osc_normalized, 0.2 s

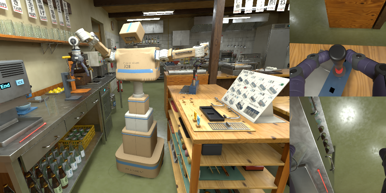R 488 -283 1139, 0 0 -100, 0 100 0, 126, tips 0 -74 146, 0 74 147. L -374 582 1108, -72 -26 -64, -34 94 0, 18, tips 0 18 145, 0 -17 146. Base. Camera 1408 522 1296, -91 -29 -30, -29 96 -4

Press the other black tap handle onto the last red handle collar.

[0.000, 0.000, 0.000, 0.000, 0.000, 0.000, -1.00, 0.000, 0.000, 0.000, 0.000, 0.000, 0.000, 0.002, -0.003, -0.056, 0.000, 0.000, 0.000, 0.94, 0.000, 0.000, 0.000, 0.000, 0.000, 0.000, 0.000, 0.000, 0.000]
